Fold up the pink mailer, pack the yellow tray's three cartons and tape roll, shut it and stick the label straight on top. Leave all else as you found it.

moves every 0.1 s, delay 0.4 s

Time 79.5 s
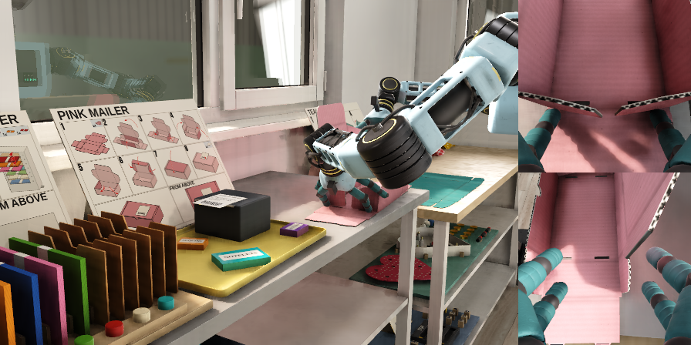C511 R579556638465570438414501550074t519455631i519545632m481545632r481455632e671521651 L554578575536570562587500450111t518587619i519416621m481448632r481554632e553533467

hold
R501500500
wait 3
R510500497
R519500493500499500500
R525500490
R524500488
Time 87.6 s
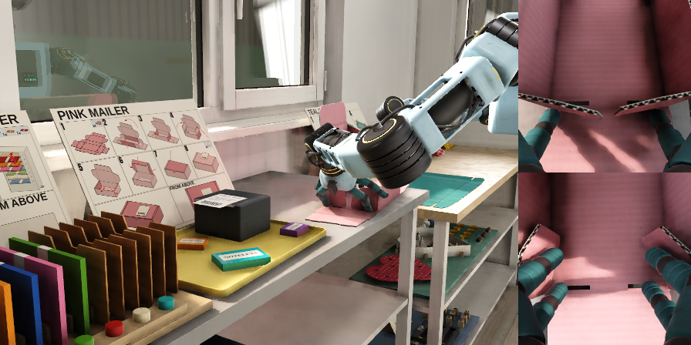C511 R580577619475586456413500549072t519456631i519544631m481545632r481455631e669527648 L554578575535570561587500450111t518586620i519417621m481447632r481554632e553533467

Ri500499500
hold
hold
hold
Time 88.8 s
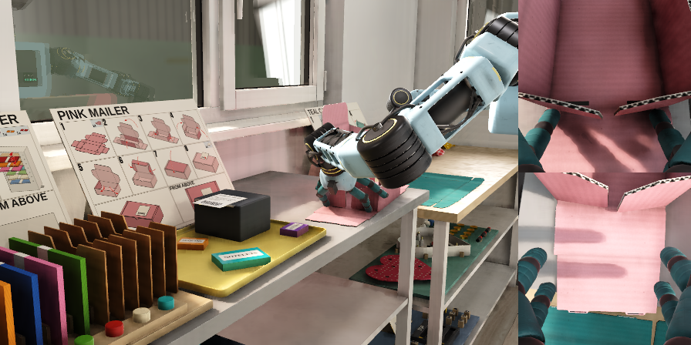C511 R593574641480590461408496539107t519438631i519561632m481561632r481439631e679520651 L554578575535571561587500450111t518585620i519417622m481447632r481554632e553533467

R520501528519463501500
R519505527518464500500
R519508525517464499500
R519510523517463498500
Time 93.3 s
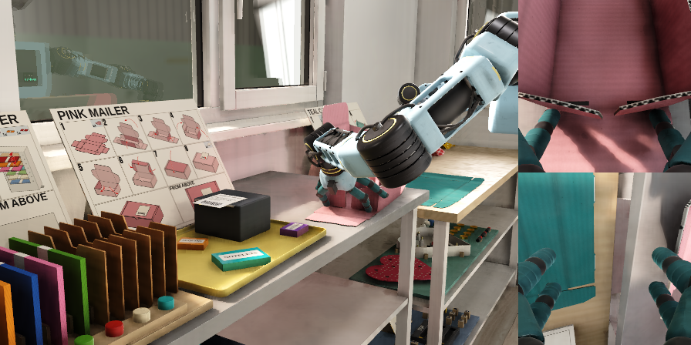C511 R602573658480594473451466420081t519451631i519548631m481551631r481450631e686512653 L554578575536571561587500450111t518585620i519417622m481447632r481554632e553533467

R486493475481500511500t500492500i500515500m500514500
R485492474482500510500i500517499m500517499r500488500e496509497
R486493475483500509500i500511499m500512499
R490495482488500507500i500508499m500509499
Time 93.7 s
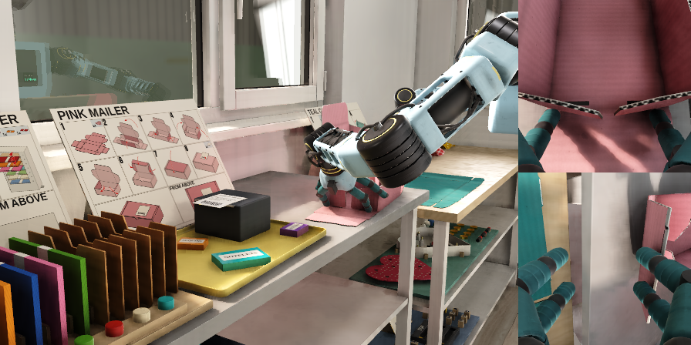C511 R597570651471579446461439431055t519462631i519533631m481534631r481465631e683516652 L554578575536571561587500450111t518585620i519417622m481447632r481554632e553533467

Ri500505499
R499499497i500498500m500504499
Ri500496501m500501500
Ri500495501
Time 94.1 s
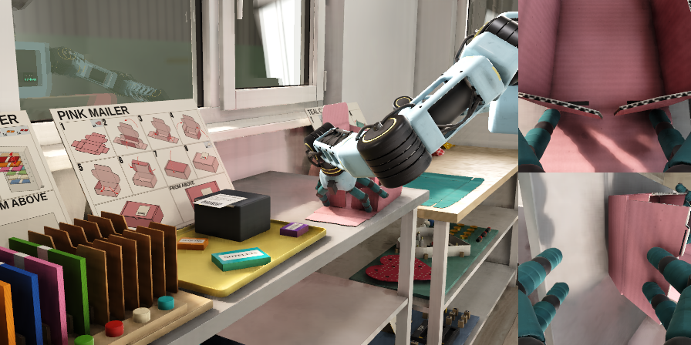C511 R592567641463561431470421446076t519455631i519547631m481547631r481455631e682519651 L554578575536571561587500450111t518585620i519417622m481447632r481554632e553533467

Rm500499500
Rm500498500
R498500496498500500500m500497500
R495500489496500502500
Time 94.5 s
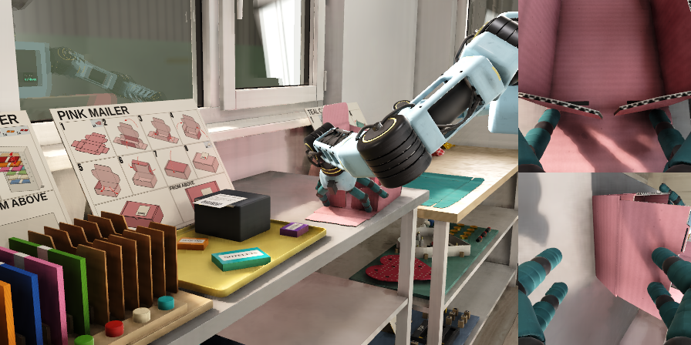C511 R591567639460556427473417451078t519455631i519549631m481551630r481455631e682521650 L554578575536571561587500450111t518585620i519417622m481447632r481554632e553533467

R492499482494500503500m500497501
R491499479493500504500
R492499479494500503500
R492499480m500499500
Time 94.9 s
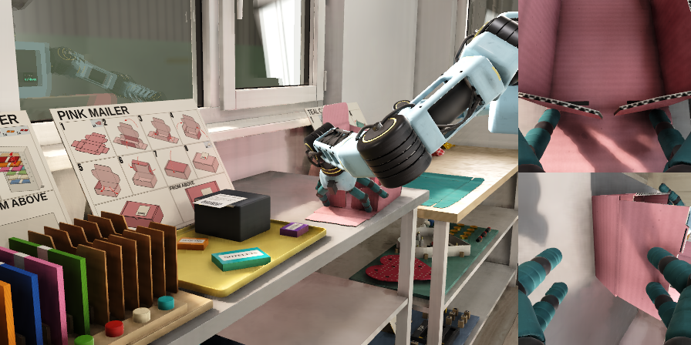C511 R591567639460556427473417451075t519455631i519546631m481549630r481455631e682521650 L554578575536571561587500450111t518585620i519417622m481447632r481554632e553533467

R492500480
R492500481501500500500
R492501481503500498500
R492502482505500497500
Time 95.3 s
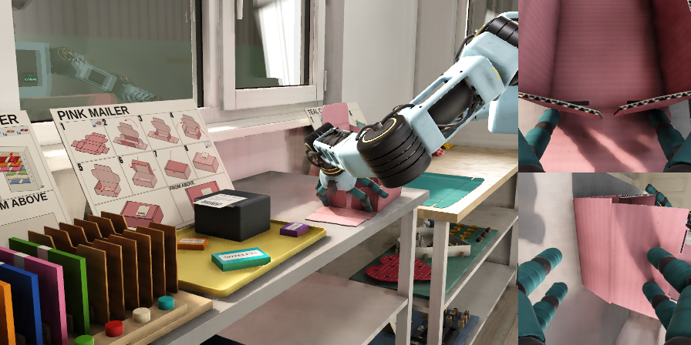C511 R588566633458549423476413458075t519455631i519545631m481546631r481455631e681523649 L554578575536571561587500450111t518585620i519417622m481447632r481554632e553533467

R493502484506500497500i500501500
R495502489m500501500
hold
Rm500502500
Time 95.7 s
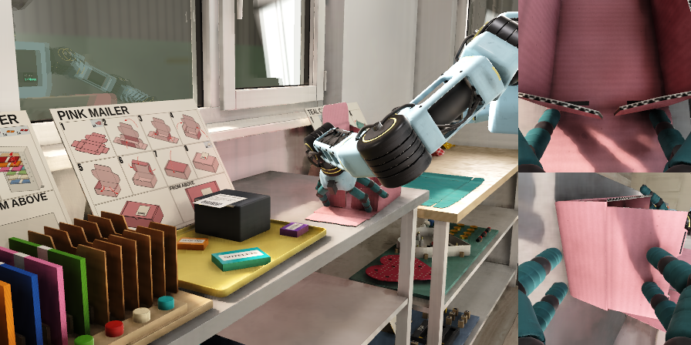C511 R585566627458548423476412458074t519455631i519545631m481545631r481455631e680524649 L554578575536571561587500450111t518585620i519417622m481447632r481554632e553533467

Ri500502500
hold
R499499497503499500500t500512500i500488500m500488500r500512500
R498497496506500500500
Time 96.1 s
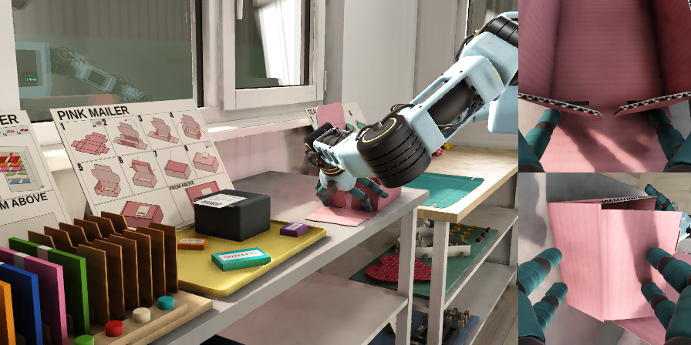C511 R583567623459553426474415454074t519455631i519544631m481544631r481455631e680524649 L554578575536571561586500450111t518585620i519417621m481447632r481554632e553533467

R497497494509500499500t500511500i500488500m500488500r500512500
R496498494512501499500t500502500i500495500m500495500r500503500
R496499494514501499500t500507499i500487499m500489499r500510499
R496500494515501500500t500512498i500479497m500482497r500517497
R496501493517501501500t500514497i500476495m500479495r500521495
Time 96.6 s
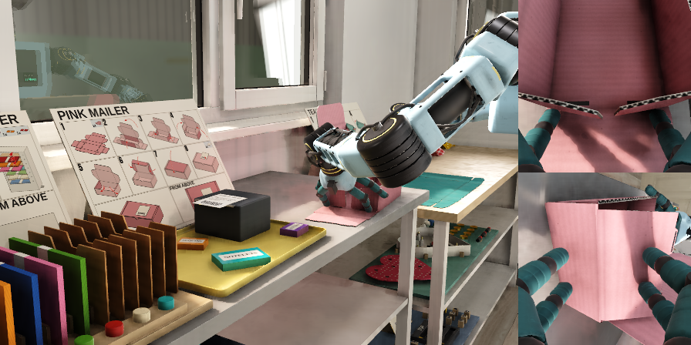C511 R583566622459554426475416452060t519463631i519540631m481539631r481462631e680524649 L554578575536571561586500450111t518585620i519417621m481447632r481554632e553533467

R495502492521502501500t500497501i500499501m500504501r500496501
R496503491526504500500i500507502r500490502
R496504490532506499500t500490502i500512503r500488502
R498506491535507497500t500496500i500509501r500492501
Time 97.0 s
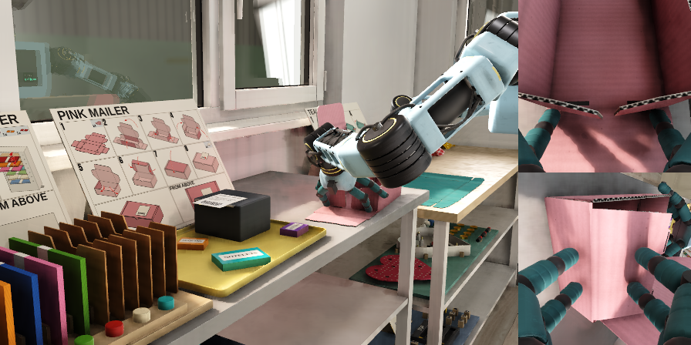C511 R582565621459564435473424441043t519472630i519531631m481527630r481473631e680522650 L554578575536571561586500450111t518585620i519417621m481447632r481554632e553533468

R500508493536509495500t500499500i500506501r500497500
R501510495534510494500t500501500r500501500
R501512498531511494500i500501500
R502513500526510494500i500499500r500502500
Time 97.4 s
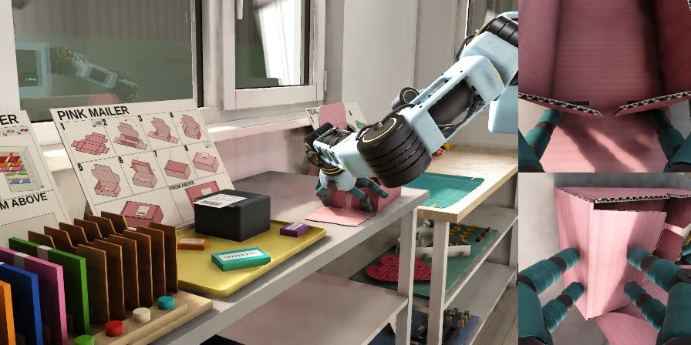C511 R581567618457580457471443423043t519470631i519529631m481528631r481470631e680519651 L554578575536571561586500450111t518585620i519417621m481447632r481554632e553533468

R503514502521509494500
R503513503514506494500i500497500
R502509503508504496500i500496500
hold
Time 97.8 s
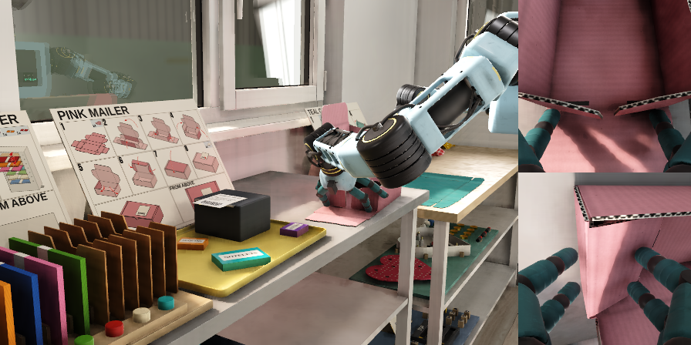C511 R581571617461592496460479411050t519469631i519535632m481530631r481468631e672522651 L554578575536571561586500450111t518585620i519417622m481447632r481554632e553533468

Ri500496500
Ri500496499
Ri500495499
Rt500505500i500498500m500495500r500505500
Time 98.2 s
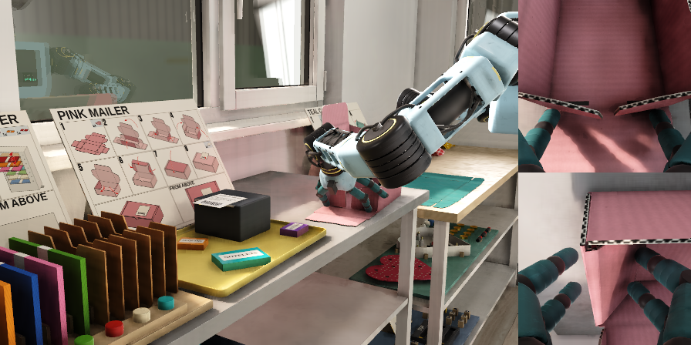C511 R582574618467593517452499412049t519469631i519534631m481530631r481469631e665525649 L554578575536571561586500450111t518585620i519417622m481447632r481554632e553533468

R502501503t500512500i500499500m500488500r500512500
R504502506t500512500i500501500m500488500r500513500
R504502506t500504499i500496499m500496499r500504499
Rt500501498i500489498m500494497r500504497
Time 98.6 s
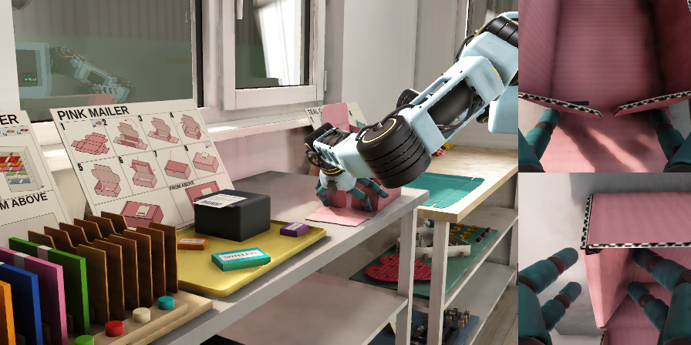C511 R582575618468593518451500413047t519469631i519533631m481530631r481469631e665526649 L554578575536571561586500450111t519585620i519417622m481447632r481554632e553533468

Rm500493497r500502498
Rt500505499i500486498m500488497r500507498
Rm500490498
Ri500491499
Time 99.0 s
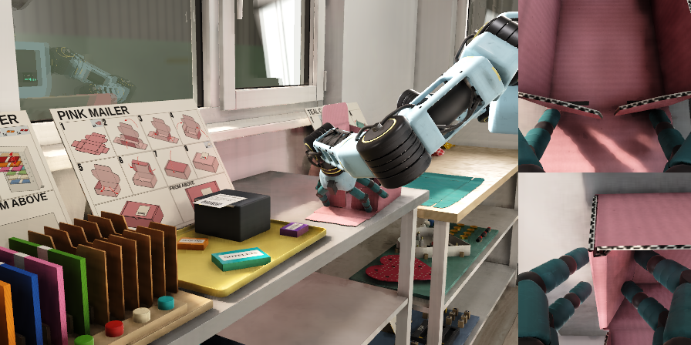C511 R583575619467593518451500413037t519480631i519534631m481524632r481480631e666525649 L554578575536571561586500450111t519585620i519417622m481447632r481554632e553533468

R502500502498499501500t500503500i500492499m500492498r500504499
R502500503495498503500t500503499i500491498m500491498r500505499
R502499503493497504500t500504499i500490498m500489497r500507499
R502499503492496505500t500504499i500489497m500488497r500507498
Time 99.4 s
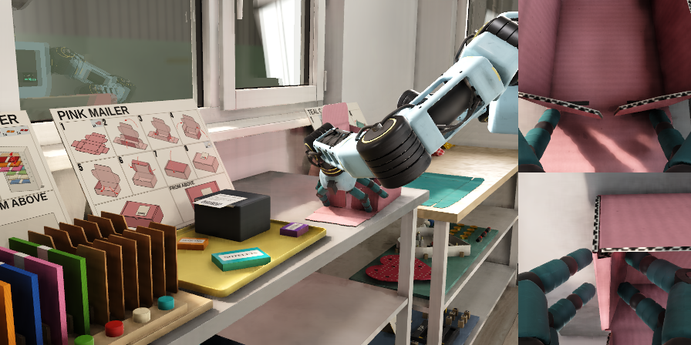C511 R583575620468593518451500413025t519483629i519524630m481519630r481484629e666525649 L554578575536571561586500450111t519585620i519417622m481447632r481554632e553533468

R502498502492496504500t500505499i500488497m500487496r500508498
R501498503491496505500i500487496m500486495r500509497
R501498502491496505500t500505498i500486495m500485494r500510496
R501498502492496505500t500506498i500485495m500484493r500511495
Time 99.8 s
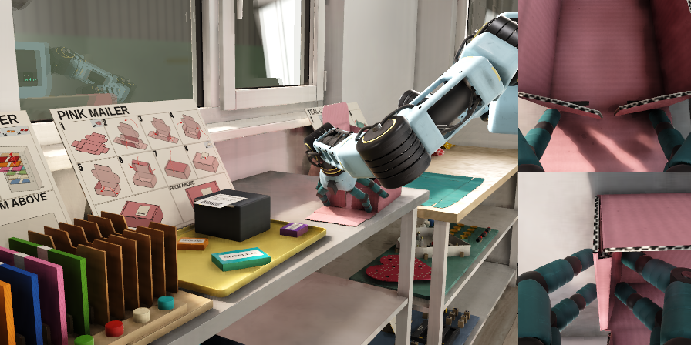C511 R583575620465593513453495412019t519486629i519521630m481517630r481487629e669524650 L554578575536570561586500450111t519585620i519417622m481447632r481554632e553533468

R501498502494497503500t500507497i500484494m500483492r500512494
R501498502497498502500i500482493m500481491r500513494
Rt500507497i500481493m500480491r500514494
Rt500508497i500480492m500479490r500515493
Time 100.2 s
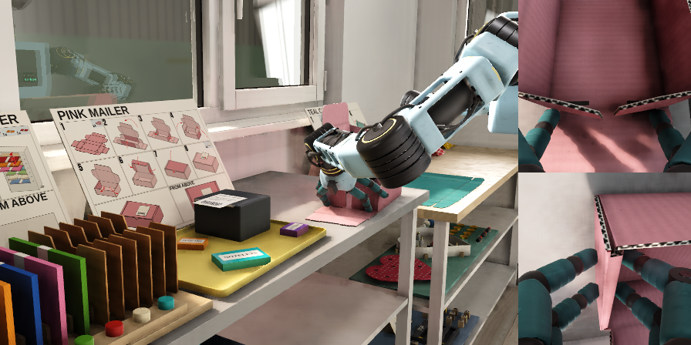C511 R583575620460591502457483411016t519488629i519520630m481516631r481488629e675522651 L554578575536570561586500450111t519585620i519417622m481447632r481554632e553533468

Rt500509496i500479491m500477489r500516492
Ri500477490m500476488r500517492
Rt500510496
Rt500509496 L500500500500500500500
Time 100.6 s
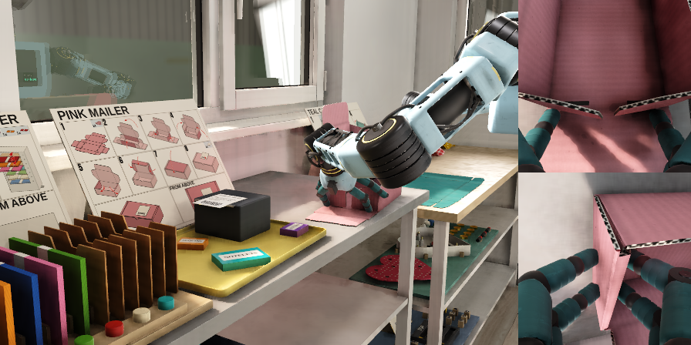C511 R583575620457590497460478411015t519489629i519520630m481516631r481489628e677521651 L554578575536570561586500450111t519585620i519417622m481447632r481554632e553533468

hold
Lt500497501
Lr500497500
Lt500497502i500503501
Lt500496502i500504501m500504500r500497499
L501499500i500504502r500497500
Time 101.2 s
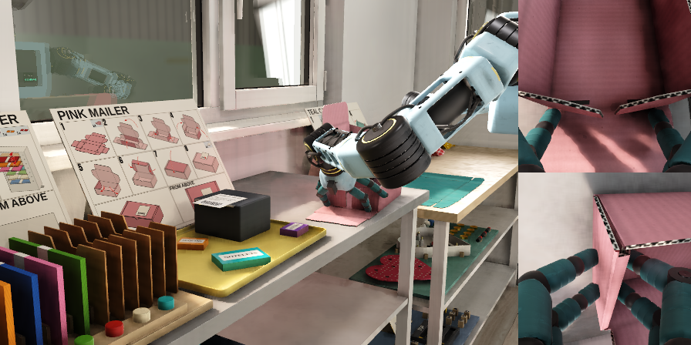C511 R583575621457590497460478411015t519489629i519519630m481515630r481489628e677521651 L554578575536570561586499450111t519585620i519418622m481449632r481552633e553533468

Lt500495503i500505502m500505500r500496500
Lt500494503i500506503m500505500r500496500
Lt500494503m500505500r500495500
R500500499502501501500t500506498i500487495m500486494r500511495 L501502499t500497502i500503502m500502500r500498500
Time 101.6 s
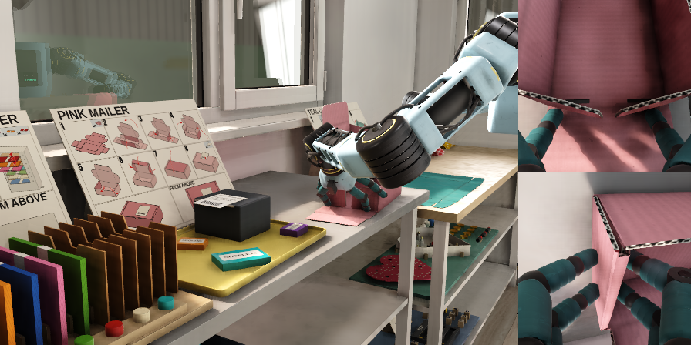C511 R583575621457590497460478411015t519488629i519519630m481515630r481489628e678520651 L554578575536570561586500450111t518583621i519420623m481451632r481549632e553533467

R497500499509503502500t500501499i500498499m500498499r500502499 L502506499t500501500i500499500m500498500r500502500
R494499500516506503500t500498500i500503500m500502500r500498500 L502508499499500501500t500504498i500497498m500495500r500505500
R491499501521508504500t500497500i500505500m500504500r500497500 Lt500506497i500495497m500493501r500507501
R489499503521509507500t500494500i500506500m500507500r500494500 Lt500510493i500491494m500485500r500516500
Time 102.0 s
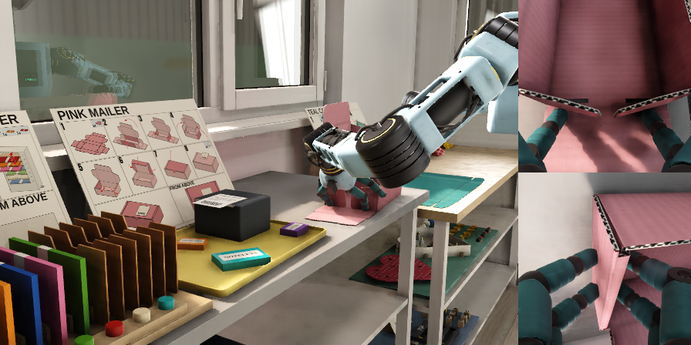C511 R583575621457590497460478411014t519488629i519518630m481514630r481488629e678520651 L554578575536570561586500450111t518580622i519422623m481456632r481545632e553533467

R488500504518507511500t500491501i500506500m500507500r500491501 L501507499t500511492i500484488m500459486r500545484
R489500505515504516500t500492502i500504501r500491502 L502507499t500507494i500487490m500449474r500556473
R490501505513502519500i500503501r500495502 Lt500503498i500495496m500467482r500553466
R492501504512500520500 Lt500497503i500503502m500488492r500526478
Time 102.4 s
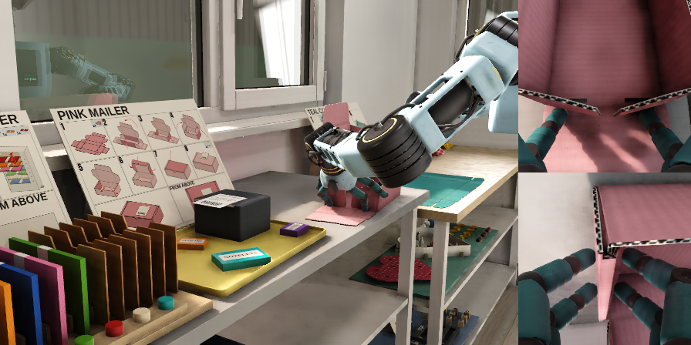C511 R581574621454588516455493411023t519485629i519524630m481518631r481485629e674523650 L554578575536571561587500450111t518585620i519418621m481454633r481544633e553533468

R495503503510500517500 Lt500495504m500502501r500499500
R497506501507499513500t500505499i500491498m500492498r500508498 Li500503502r500492507
R499507501505500508500t500510497i500483496m500485496r500516495 Lr500492507
R500508500503500505500t500512496i500480494m500482494r500519493 Lr500496503
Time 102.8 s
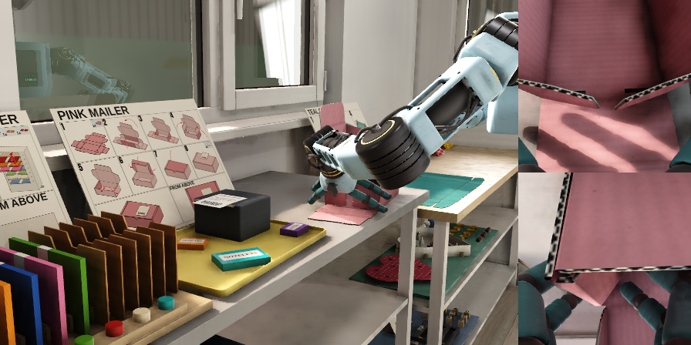C511 R577574624441574533451500413037t519476631i519530631m481523631r481477631e672528648 L554580575536571560586499450111t518594613i519407614m481408615r481597610e553533468

R500507500t500506498i500489497m500492497r500510496
R500506499t500502501i500496500m500498500r500503500
R501508500t500500501i500499501m500500501r500501501
R501508500t500499501i500501501m500502501r500499501
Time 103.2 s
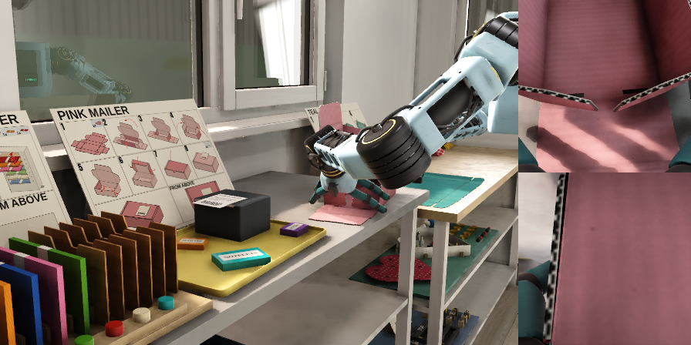C511 R575576625431562538451500413025t519482629i519523630m481514628r481484629e675530646 L554580575536571561586500450111t518589617i519412617m481411617r481591616e554533468

Rt500499501i500502501m500503502r500499501
Rt500498501i500502501r500498501
R500505501i500503501m500503501r500498501
Ri500501500m500503501
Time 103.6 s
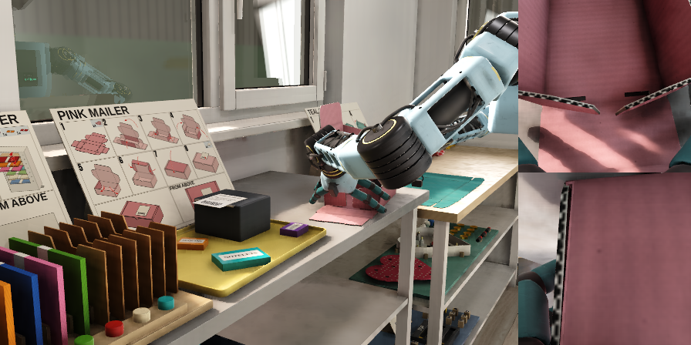C511 R575577624430560539451500413021t519483630i519520630m481513628r481485630e676531645 L554580575536571561586500450111t518589617i519412617m481411617r481589617e554533468

Rt500499500
Rt500495500m500507501r500493500
Ri500499500
Rr500495500
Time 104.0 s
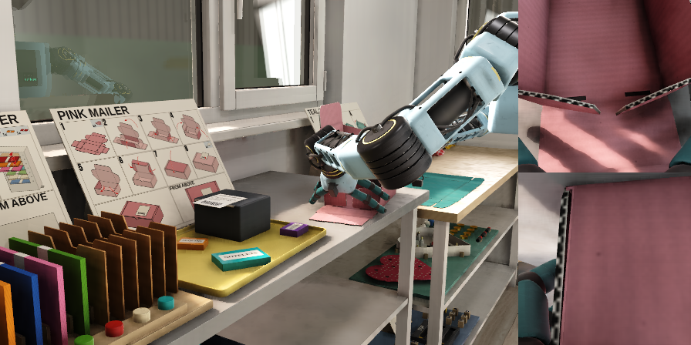C511 R575578624431562538451499413027t519481631i519524631m481516630r481483631e676531645 L554580575536571561586500450111t518589617i519412617m481411617r481589617e554533468

L499497496500498500500t500488507i500513508m500512508r500487508
L496492488500495500500
Ri500498500 L494489482500492500500t500489506i500512507m500511506r500488507
L493489481500492500500t500489507i500510506m500508504r500491506
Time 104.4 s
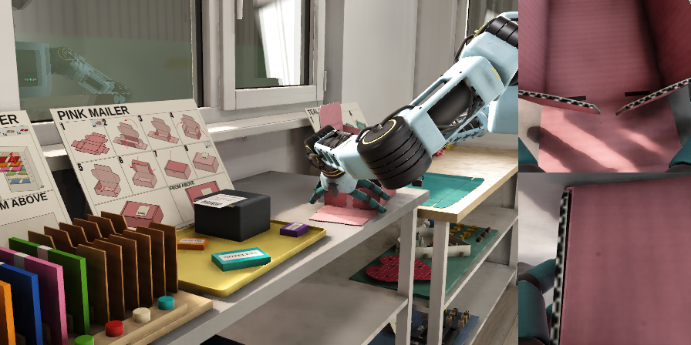C511 R575578624432562538451499413032t519477631i519525631m481522631r481477631e676531645 L554580575536571561586500450111t518589617i519412617m481411617r481589617e554533468

L495492485500493500500t500489507i500512507m500514507r500488507
Ri500498500 L496495490t500489505i500511505r500488506
L498498494500498500500t500487502i500511503m500510504r500487503
Ri500497500 L499499497500499500500t500489501i500510501m500509502r500489502
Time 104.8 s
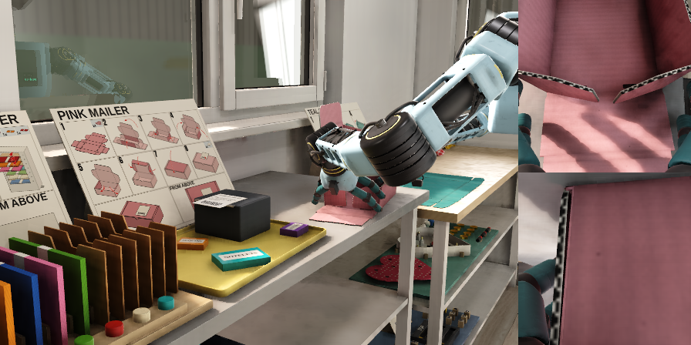C511 R575578624432562538451499413033t519476631i519525631m481523631r481476631e676531645 L553577571532571563589500455111t518576625i519424625m481423624r481577624e554531464

L500501499i500508501m500509501r500492501
L501502500t500496501i500509502m500511502r500492502
L501503501t500496500i500504500m500505500r500496500
L501503501i500504500m500504500r500497500
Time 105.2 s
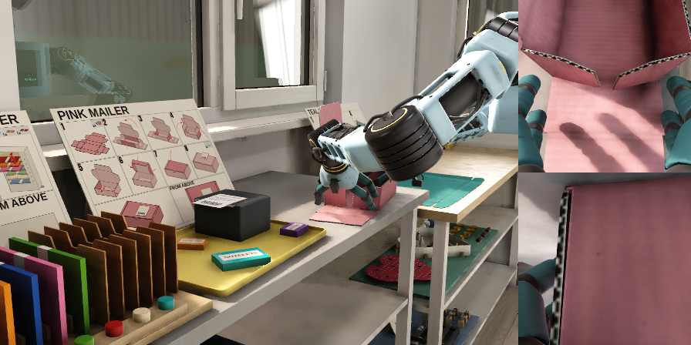C511 R575578624431562538451499413033t519476631i519525631m481523631r481476631e676531645 L551576567528571565592500460107t518561631i519437631m481435630r481563631e555528459

L501504501i500502499m500502499r500498499
Ri500498499 L501506501t500497501i500505501m500506501r500495501
L501507501t500491501i500514501m500515501r500486501
L501508501t500501500i500499500m500500499r500500499
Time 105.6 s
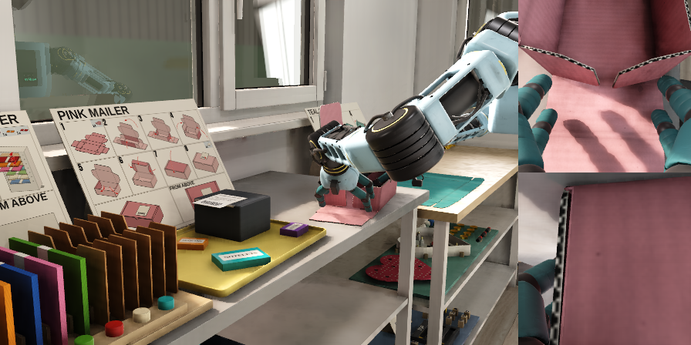C511 R575578624431562537451499413032t519476631i519524631m481523631r481476631e676531645 L551576567528571565592500460092t518554632i519445632m481445632r481555632e555528458

L501506501t500503499i500496499m500496499
Lm500493499r500505499
Lm500493499r500505499
Lm500492499r500506499
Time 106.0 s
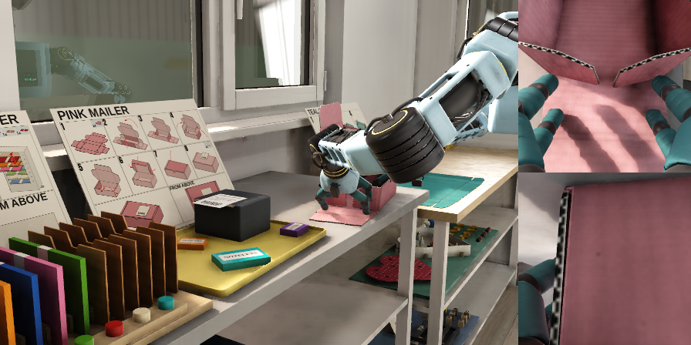C511 R575578624431562538451499413032t519476631i519524631m481523631r481476631e676531645 L551578567528571565592500460078t518548632i519453632m481453632r481549632e555529459

Lm500492499r500507499
L501505500m500493499
R500502501 Lr500507500
R500498501 Lm500495500r500508500
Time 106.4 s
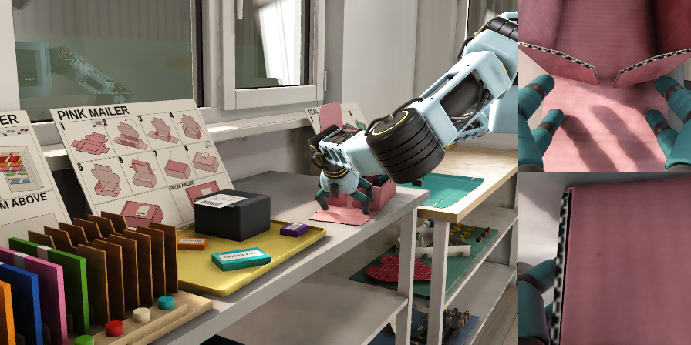C511 R575578624432562538451499413032t519476631i519524631m481523631r481476631e675531645 L551578568528571565592500460089t518553631i519447631m481450631r481550631e555529459

R499495502 Lm500497500
R498492503502498502500i500497499 Lr500508499
R496492504501496502500 Lm500499500r500508499
R494493506501493501500 Lm500499500
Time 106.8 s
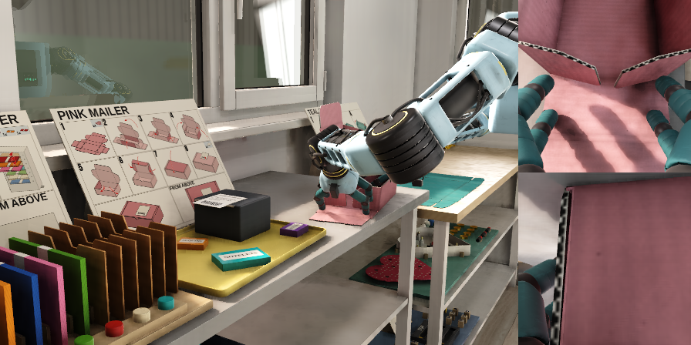C511 R575578624432562538451499413032t519476631i519524631m481523631r481476631e675531645 L551578568528571565592499460089t518553631i519447631m481445631r481551631e555529459

R493496507501493501500i500497500 Lm500501500r500509499
R492498508501494500500
R492500506500496500500 Lm500502500r500509498
R494502504 Lr500509498
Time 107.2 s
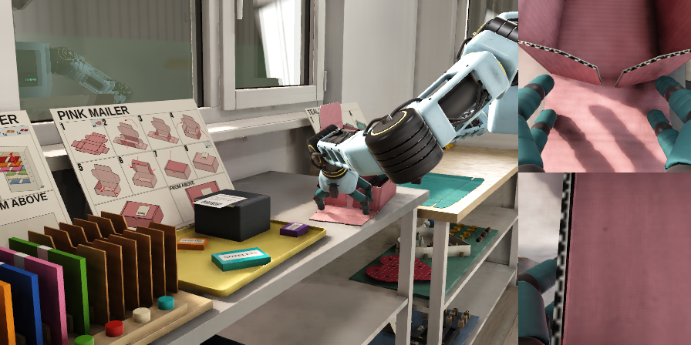C511 R574575625430561536454500411032t519476631i519524631m481523631r481476631e676530646 L551578568529571564592499460089t518553631i519447631m481444631r481551632e555529459

R497504502 Lr500509498
R499505502 Lm500503501
R500506501 Lm500504501
R500506500
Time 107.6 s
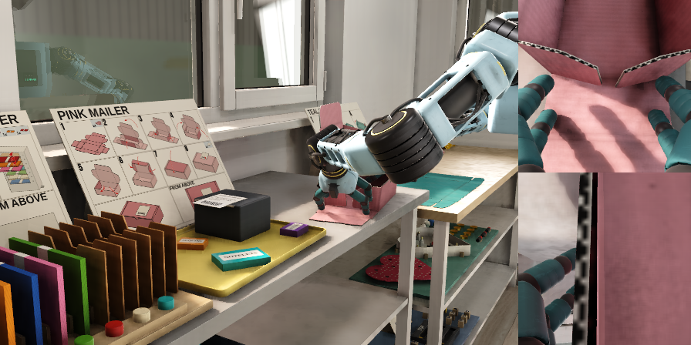C511 R571575627427561532460500409032t519476631i519524631m481523631r481476631e676528647 L551578568528571564592499460089t518553631i519447631m481444631r481553631e555529459

R500507500 Lm500505501r500505499
R501507500
R501507500 Lm500506501r500504499
hold
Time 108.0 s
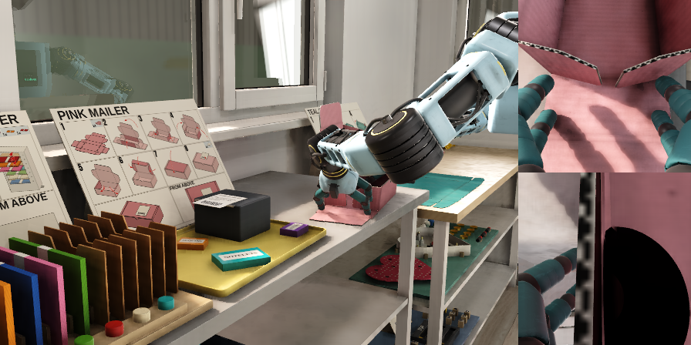C511 R570576628427561532460499408032t519476631i519524631m481523631r481476631e676528647 L551578568528571565592500460089t518553631i519447631m481444631r481555631e555529459

R500506501 Lr500503500
Lm500507502
hold
Ri500496499 Lm500507502r500502500
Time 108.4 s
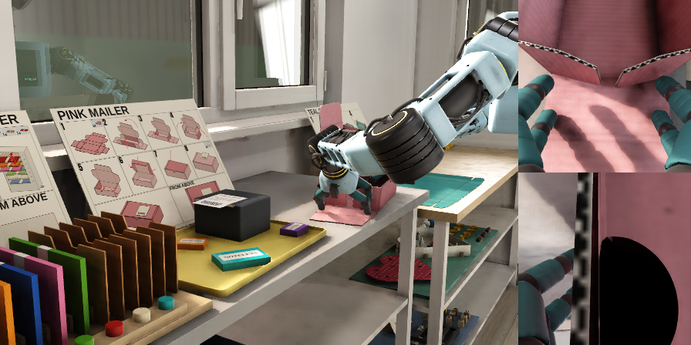C511 R570577627428562531460499408032t519476631i519525631m481523631r481476631e676528647 L551578568528571565592500460089t518553631i519447631m481445631r481555631e555529459

R500504501t500504500i500498499m500495500r500504500 Lm500508501
R500503501i500499499
R500502501t500504500i500499500r500504500 Lm500508501r500501500
Rt500504500i500499500m500495500r500504500 Lm500508501
Rt500504500i500499500m500495500r500504500 Lr500500499
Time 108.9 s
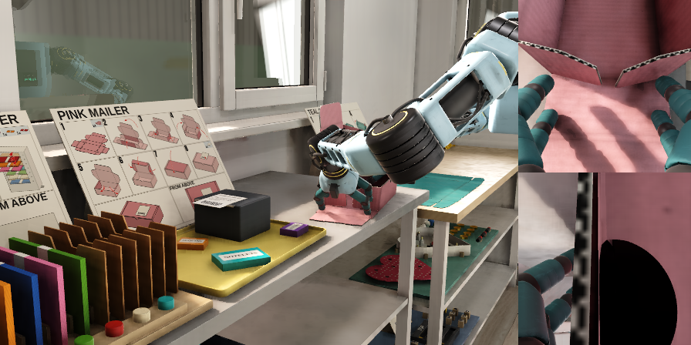C511 R570577627428563530460499408032t519476631i519525631m481523631r481476631e675528647 L551578568528571565592500460089t518553631i519447631m481445631r481555631e555529459

Rt500504500i500499500r500504500 Lr500499500
Rt500504500m500501500r500504500
Rt500504501m500501500r500504501 Lm500508501
Rt500504501i500499500r500504501 Lr500498501
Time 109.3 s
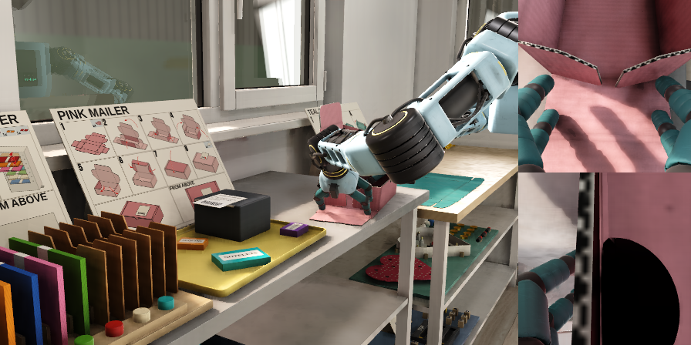C511 R570577627428563531460500408028t519482631i519526631m481517631r481481631e675528647 L551578568528571565592500460089t518553631i519447631m481446631r481555631e555529459

Rt500505500r500505500
Rt500502500r500506500
Rt500508497i500487497m500488496r500512495 Lr500497501
Rt500515492i500474491m500476489r500522488
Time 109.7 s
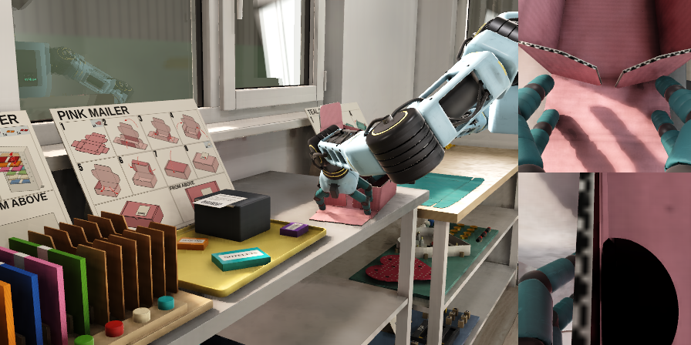C511 R570577627428562531460500408024t519487631i519526631m481518631r481486631e675528647 L551578568528571565592500460089t518553631i519447631m481447631r481555630e555529459

R500503500t500521488i500465484m500468482r500530480
Ri500467485m500470483r500529481 Lr500496501
Ri500469486m500471484
Rt499518490i500473487
Ri500476488m500473485 Lr500495501
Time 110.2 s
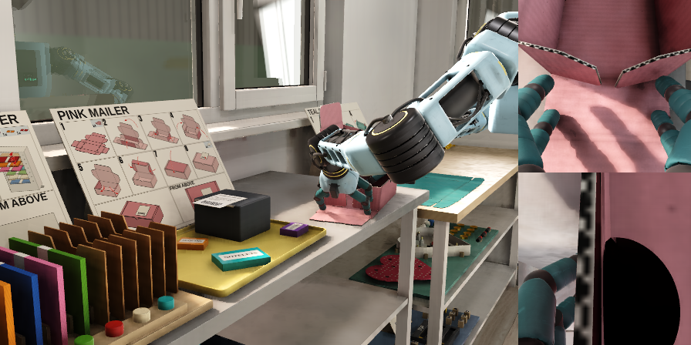C511 R571577628428562531460500408019t519490631i519525631m481516631r481489631e675528647 L551578568528571565592500460089t518553631i519447631m481447631r481555631e555529459

Rt500516491i500479490m500475487r500526484
R500504499t500514493i500483492m500479489r500522487 Lr500494501
R500506499t500512494i500485494m500481491r500520489
R500507499t500511495i500487495m500483492r500518490
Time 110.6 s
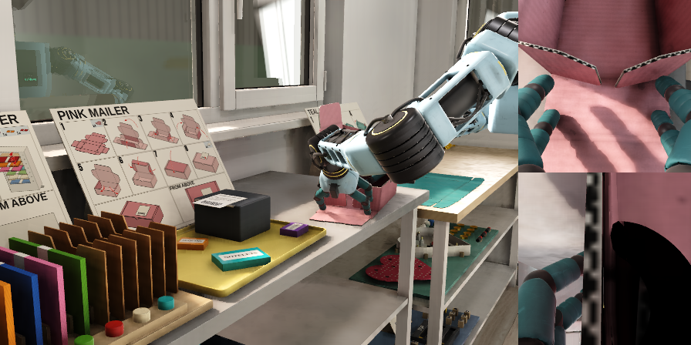C511 R571577628429563531460500408011t519491630i519518630m481513630r481490630e675528647 L551578568528571565592500460089t518553631i519447631m481447631r481555631e555529459

R500508499t500510495i500489495m500484493r500517491 Lm500507502
Ri500487495r500516492 Lr500494502
R500508499t500510496i500488495m500485494
Rm500486494r500515493
Rt500509496 Lm500507501r500494501
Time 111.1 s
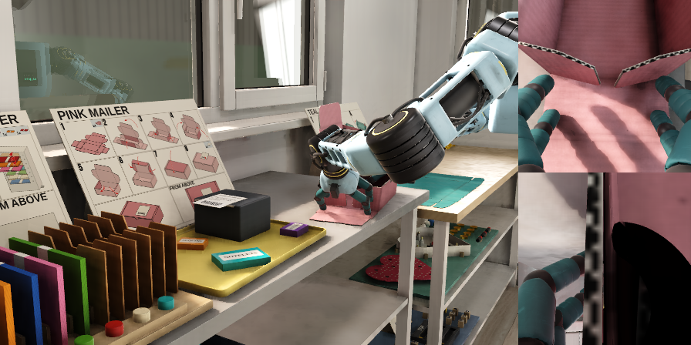C511 R571577628429563531460500408011t519491630i519518630m481513630r481490630e675528647 L551578568528571565592500460089t518553631i519447631m481447631r481554631e555529459

Ri500489496
hold
Rm500487495
R500509499
Lr500493501
R500510499 Lm500507500
R500511499
R500512499
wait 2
Lm500505501
hold
Lm500504501
Lr500494501
